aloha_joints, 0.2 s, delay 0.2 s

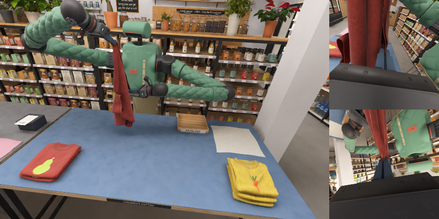R joints 112 35 -83 97 -15 93 -71, 592 -15 611, -69 44 -57, -54 -84 0, 3. L joints 66 60 -69 134 138 -33 -58, 523 35 319, -15 -97 -17, -99 15 0, 4. Torso joints 651. Base. Camera 1426 316 711, -87 -5 -49, -9 100 5
[1.155, 1.046, -1.197, 2.340, 2.417, -0.573, -1.004, 0.03, 1.953, 0.619, -1.443, 1.692, -0.263, 1.625, -1.247, 0.03, 0.651, 0.000, 0.000, 0.000]

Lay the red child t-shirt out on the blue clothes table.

[1.153, 1.049, -1.196, 2.350, 2.414, -0.568, -0.999, 0.05, 1.953, 0.619, -1.442, 1.692, -0.263, 1.626, -1.247, 0.05, 0.651, 0.000, 0.000, 0.000]
